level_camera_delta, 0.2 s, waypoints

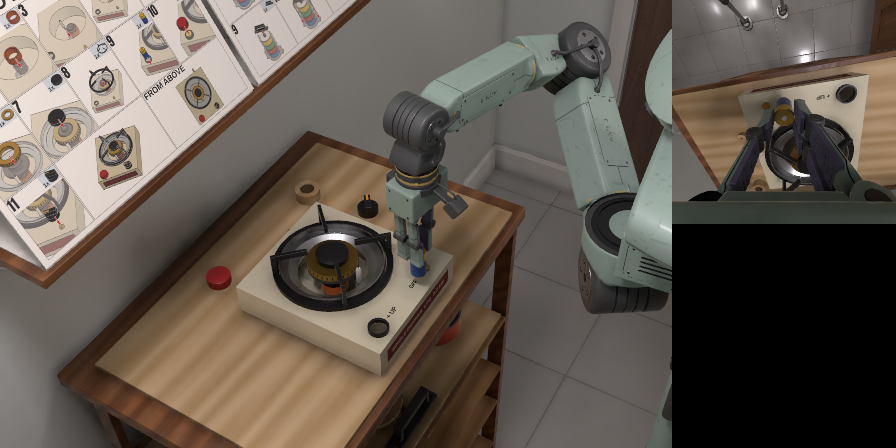R 61 1005 992, 1 100 1, -68 1 -73, 24. Base. Camera 1172, -5 69 72, 100 7 0

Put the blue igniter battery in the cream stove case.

R469504459499493501490 B500500500
